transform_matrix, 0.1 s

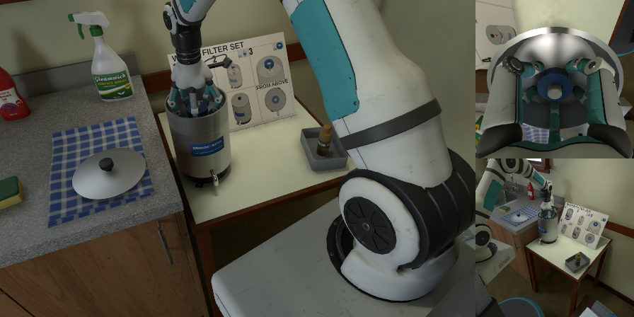R 658 -15 224, 0 0 -100, -44 90 0, 66, tips 0 -41 147, 39 -12 146, 24 33 146, -24 33 147, -39 -12 146. Base. Camera -35 282 741, 62 -38 -69, -55 -84 -4
matrix: -0.900 -0.436 -0.002 0.658 -0.436 0.900 -0.001 -0.015 0.002 0.000 -1.000 0.224; gripper: 0.066; thumb: 0.000 -0.041 0.147; index: 0.039 -0.012 0.146; middle: 0.024 0.033 0.146; ring: -0.024 0.033 0.147; little: -0.039 -0.012 0.146
base: 0.000 0.000 0.000

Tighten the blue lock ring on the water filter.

matrix: -0.607 -0.794 -0.002 0.657 -0.794 0.608 -0.002 -0.015 0.003 0.000 -1.000 0.223; gripper: 0.065; thumb: 0.000 -0.039 0.146; index: 0.038 -0.012 0.146; middle: 0.023 0.032 0.146; ring: -0.023 0.031 0.147; little: -0.038 -0.012 0.146
